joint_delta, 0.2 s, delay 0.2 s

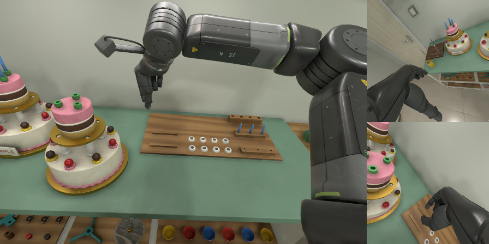R joints 138 47 -113 104 -96 75 -114, 546 -229 219, 0 0 -100, 98 -18 0, 9, tips 15 29 124, 15 64 125, 6 43 74, -10 40 66, -22 39 60. L joints 149 65 -98 94 96 -94 28, 462 373 356, 0 0 -100, -100 0 0, 96, tips 15 12 123, 21 -106 124, 4 -106 125, -13 -107 122, -28 -104 102. Torso joints 197. Base. Head -35 30. Camera 140 -51 476, 63 -50 -59, -57 -82 8

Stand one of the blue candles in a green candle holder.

R526640428559413565595500t500500500i500500500m500500500r500500499l500500500 L499500499500499501500500 B500500500
